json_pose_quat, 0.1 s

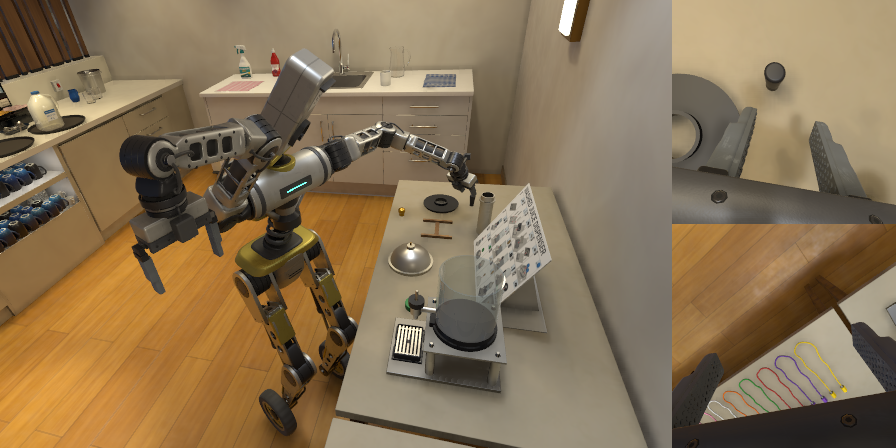R 345 -429 515, 0 0 -100, -10 100 0, 110. L 257 764 103, 6 54 -84, 99 -12 0, 46. Base. Camera 933 -606 941, -62 56 -55, 71 70 -8
{"right": {"position": [0.345, -0.429, 0.515], "rotation": [0.000, -0.048, 0.999, 0.000], "gripper": 0.110}, "left": {"position": [0.257, 0.764, 0.103], "rotation": [0.191, -0.716, -0.637, -0.213], "gripper": 0.046}, "base": [0.000, 0.000, 0.000]}

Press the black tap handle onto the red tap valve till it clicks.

{"left": {"position": [0.250, 0.793, 0.091], "rotation": [0.208, -0.682, -0.669, -0.210]}}
